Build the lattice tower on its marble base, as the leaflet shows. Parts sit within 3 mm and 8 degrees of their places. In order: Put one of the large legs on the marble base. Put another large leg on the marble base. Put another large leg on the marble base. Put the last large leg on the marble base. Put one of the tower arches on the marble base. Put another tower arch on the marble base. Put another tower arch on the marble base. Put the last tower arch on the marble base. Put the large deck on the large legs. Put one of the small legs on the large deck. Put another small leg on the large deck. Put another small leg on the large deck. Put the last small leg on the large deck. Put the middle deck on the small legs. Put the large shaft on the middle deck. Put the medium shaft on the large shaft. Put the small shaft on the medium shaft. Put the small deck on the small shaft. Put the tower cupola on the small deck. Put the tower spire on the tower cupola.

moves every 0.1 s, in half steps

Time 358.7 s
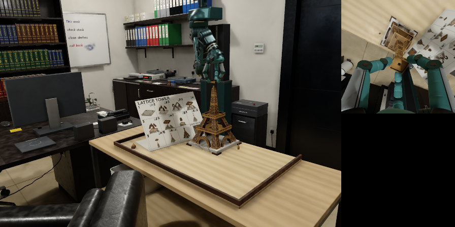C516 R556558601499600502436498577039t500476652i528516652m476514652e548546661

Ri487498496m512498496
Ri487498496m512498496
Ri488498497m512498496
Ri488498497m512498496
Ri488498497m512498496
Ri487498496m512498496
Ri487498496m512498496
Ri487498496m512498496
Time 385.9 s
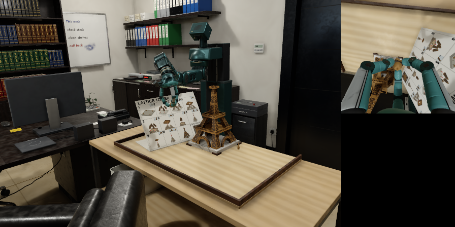C516 R498583582510599494469509595021t500482651i517510652m483510652e512560653

R525494496500492500500i486495493m514495493
R512498499500496500500i486495493m514495493
Ri486495493m514495493
Ri486495493m514495494
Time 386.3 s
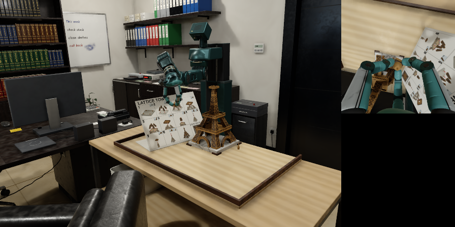C516 R501582581510599494465509593021t500482651i517510652m483510652e514560652

Ri486495493m514495494
Ri486495493m514495494 B499500500
Ri486495494m514495494 B490500500
Rt500506498i486495494m514495494 B475500500
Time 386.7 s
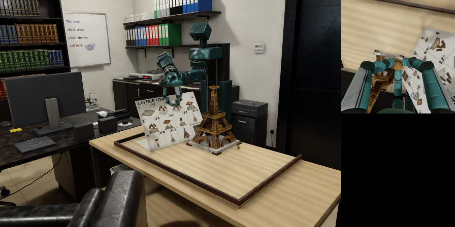C516 R502583581510599494465509593021t500482651i516510652m483510652e515560653

Ri486495494m514495494 B461500499
Ri486495493m514495493 B456500499
Ri486495493m514495493 B459500499
Ri486495493m514495493 B471500499
